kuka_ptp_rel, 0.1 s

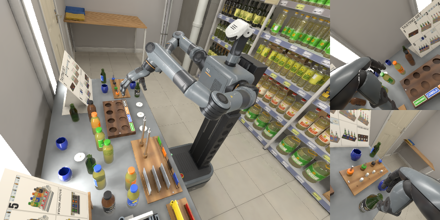R joints 41 98 -60 133 51 -88 125, 469 -406 156, -1 0 -100, 34 -94 0, 32, tips 17 23 123, 26 71 124, 6 71 124, -13 40 67. L joints 89 40 -58 85 -118 88 -120, 598 -29 338, 0 0 -100, -100 0 0, 96, tips 17 13 122, 29 -106 123, 6 -107 125, -18 -107 121. Torso joints 685. Base. Camera 780 651 815, -38 -67 -64, -92 36 17

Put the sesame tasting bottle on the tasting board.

R: PTP_REL {A1 -0.16, A2 -0.16, A3 -0.13, A4 -0.09, A5 -0.28, A6 0.09, A7 0.12}
R: GRIP(32.3)
